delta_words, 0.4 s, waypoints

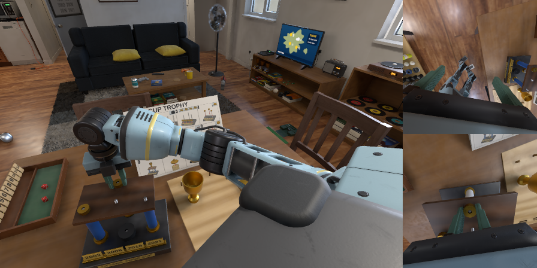R -253 473 387, 0 100 0, 95 0 32, 26. L -351 215 -110, -1 100 -1, 7 1 100, 110. Base. Head -46 37. Camera 1415, 0 60 80, 100 0 0

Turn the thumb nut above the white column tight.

R right 1 cw 7 close 11 B500500500
